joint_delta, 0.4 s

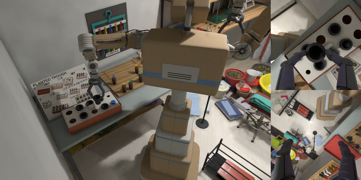R joints 153 33 -113 115 -83 52 74, 292 -251 528, 0 0 -100, 0 100 0, 126, tips 0 -74 146, 0 74 147. L joints 72 130 -123 111 -60 -7 -9, -119 560 171, -31 -7 -95, -22 97 0, 51, tips 0 33 146, 0 -34 146. Torso joints 660. Base. Camera -996 -69 1127, 70 27 -66, 31 -95 -5

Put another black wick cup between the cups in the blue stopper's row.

R499501501502501499502500 L545521407374558544435486t500486497i500520496 B500500500
